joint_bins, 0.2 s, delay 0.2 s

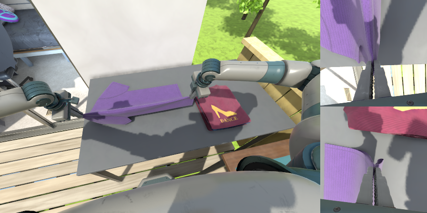R joints 71 58 -90 122 59 -76 -22, 552 -299 988, 27 0 -96, -96 1 -27, 4. L joints 78 61 -97 120 61 -70 -26, 557 331 988, 27 0 -96, -96 0 -27, 5. Torso joints 858. Base. Head -12 55. Camera 124 -15 1573, 56 -12 -82, -21 -98 0

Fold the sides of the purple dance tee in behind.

112 133 124 141 89 131 146 12 112 135 125 141 87 134 148 13 128 128 128 128 128 128
